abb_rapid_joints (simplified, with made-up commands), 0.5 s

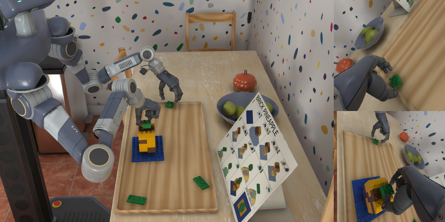R joints 33 65 -79 112 54 -75 24, 426 -5 877, 0 -1 -100, 66 75 -1, 16, tips 17 25 107, 17 67 108, 6 45 62, -10 42 56, -22 42 51. L joints 61 37 -49 90 47 -80 -28, 517 321 790, 0 0 -100, -91 42 0, 51, tips 15 -14 124, 24 -79 125, 6 -79 125, -10 -40 66, -21 -39 60. Torso joints 494. Base. Camera 512 -1270 1734, 0 84 -54, 100 -1 -2
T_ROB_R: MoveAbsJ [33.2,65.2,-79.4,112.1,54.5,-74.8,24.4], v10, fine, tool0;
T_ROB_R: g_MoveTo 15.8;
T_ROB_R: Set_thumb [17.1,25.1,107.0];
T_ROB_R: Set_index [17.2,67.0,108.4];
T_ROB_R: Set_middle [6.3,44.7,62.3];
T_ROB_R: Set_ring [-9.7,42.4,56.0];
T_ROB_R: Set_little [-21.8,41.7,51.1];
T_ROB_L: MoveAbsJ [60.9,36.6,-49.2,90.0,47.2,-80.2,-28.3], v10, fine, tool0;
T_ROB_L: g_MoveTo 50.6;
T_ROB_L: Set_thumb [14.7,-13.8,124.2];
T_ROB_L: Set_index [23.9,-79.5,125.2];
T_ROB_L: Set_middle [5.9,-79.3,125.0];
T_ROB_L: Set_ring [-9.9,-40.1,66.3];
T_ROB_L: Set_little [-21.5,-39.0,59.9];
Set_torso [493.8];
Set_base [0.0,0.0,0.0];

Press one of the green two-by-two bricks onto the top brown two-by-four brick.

T_ROB_R: MoveAbsJ [35.4,62.7,-80.1,112.1,54.5,-72.5,23.3], v20, fine, tool0;
T_ROB_R: g_MoveTo 0.5;
T_ROB_R: Set_thumb [17.2,31.1,104.7];
T_ROB_R: Set_index [18.3,60.3,105.9];
T_ROB_R: Set_middle [6.3,44.8,62.2];
T_ROB_R: Set_ring [-10.6,42.2,55.8];
T_ROB_R: Set_little [-21.4,41.7,51.0];
T_ROB_L: g_MoveTo 50.4;
T_ROB_L: Set_thumb [15.3,-13.3,124.2];
T_ROB_L: Set_index [24.4,-79.7,125.2];
T_ROB_L: Set_middle [5.9,-79.5,125.1];
T_ROB_L: Set_ring [-10.1,-40.2,66.6];
T_ROB_L: Set_little [-21.3,-39.0,60.0];
